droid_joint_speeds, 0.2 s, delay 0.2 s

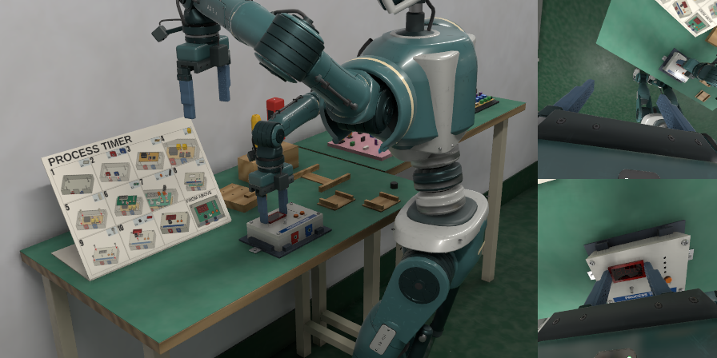R joints 66 9 -92 95 68 -86 103, 361 40 62, -3 1 -100, -28 -96 0, 57. L joints 1 121 24 113 129 -98 33, 321 345 438, 0 0 -100, 0 -100 0, 110. Torso joints 450. Base. Camera -424 1418 818, 46 -80 -38, -87 -48 -4

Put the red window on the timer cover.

[0.00, 0.04, 0.00, 0.06, 0.00, -0.01, 0.02, 0.58, 0.01, 0.00, 0.00, 0.01, 0.01, 0.00, 0.01, 0.00, 0.000, 0.000, 0.000, 0.00]
